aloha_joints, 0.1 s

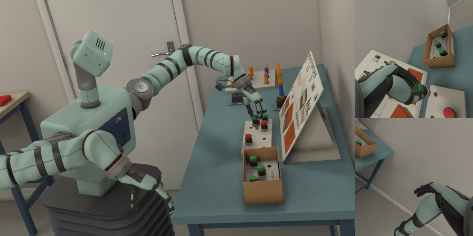R joints 110 108 -88 127 108 -72 62, 441 -330 219, 0 0 -100, 100 9 0, 81, tips 13 -10 103, 18 89 104, 4 90 105. L joints 63 96 -50 115 108 -61 32, 490 327 148, 0 0 -100, -92 40 0, 16, tips 13 -24 104, 18 -53 106, 4 -52 105. Torso joints 232. Base. Camera 1001 -1043 823, -48 78 -39, 88 44 -19
[1.095, 1.683, -0.867, 1.999, 1.881, -1.064, 0.562, 0.20, 0.013, -0.024, 0.104, 0.018, -0.053, 0.106, 0.004, -0.052, 0.105, 1.916, 1.881, -1.529, 2.214, 1.890, -1.265, 1.079, 1.00, 0.013, -0.010, 0.103, 0.018, 0.089, 0.104, 0.004, 0.090, 0.105, 0.232, 0.000, 0.000, 0.000]

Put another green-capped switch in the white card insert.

[1.204, 1.512, -0.912, 1.920, 1.899, -1.146, 0.508, 0.02, 0.014, -0.033, 0.103, 0.018, -0.046, 0.104, 0.004, -0.049, 0.104, 1.915, 1.881, -1.530, 2.213, 1.890, -1.264, 1.078, 1.00, 0.013, -0.011, 0.103, 0.018, 0.089, 0.104, 0.004, 0.090, 0.105, 0.232, 0.000, 0.000, 0.000]
